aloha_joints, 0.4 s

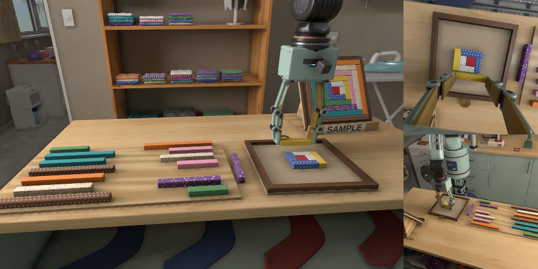R joints -18 47 104 2 29 18, 767 240 69, -1 1 -100, 3 100 1, 88. Torso joints 223. Base. Camera 105 560 371, 91 -7 -40, -8 -100 0
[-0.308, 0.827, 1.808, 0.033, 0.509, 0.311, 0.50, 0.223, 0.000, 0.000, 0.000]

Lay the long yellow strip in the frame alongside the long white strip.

[-0.292, 0.837, 1.810, -0.003, 0.491, 0.327, 0.46, 0.223, 0.000, 0.000, 0.000]
